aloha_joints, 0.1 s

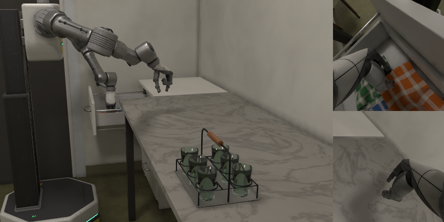R joints 49 69 -71 119 36 -51 61, 618 -263 923, 0 0 -100, 96 29 0, 17, tips 15 27 134, 16 74 136, 7 47 80, -11 43 71. L joints 34 62 -87 110 51 -45 -30, 401 330 659, 4 43 -90, 10 90 43, 21, tips 14 -25 134, 16 -76 136, 7 -47 80, -11 -43 71. Torso joints 773. Base. Camera 145 -2074 1319, 25 93 -26, 96 -26 0
[0.597, 1.079, -1.523, 1.913, 0.897, -0.780, -0.527, 0.20, 0.014, -0.025, 0.134, 0.016, -0.076, 0.136, 0.007, -0.047, 0.080, -0.011, -0.043, 0.071, 0.850, 1.207, -1.234, 2.077, 0.636, -0.887, 1.063, 0.17, 0.015, 0.027, 0.134, 0.016, 0.074, 0.136, 0.007, 0.047, 0.080, -0.011, 0.043, 0.071, 0.773, 0.000, 0.000, 0.000]

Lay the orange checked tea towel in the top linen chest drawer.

[0.583, 1.062, -1.529, 1.860, 0.900, -0.745, -0.557, 0.20, 0.015, -0.025, 0.134, 0.017, -0.076, 0.136, 0.007, -0.047, 0.080, -0.011, -0.044, 0.071, 0.850, 1.206, -1.234, 2.077, 0.636, -0.887, 1.063, 0.17, 0.015, 0.027, 0.134, 0.017, 0.074, 0.136, 0.007, 0.047, 0.080, -0.011, 0.043, 0.071, 0.773, 0.000, 0.000, 0.000]
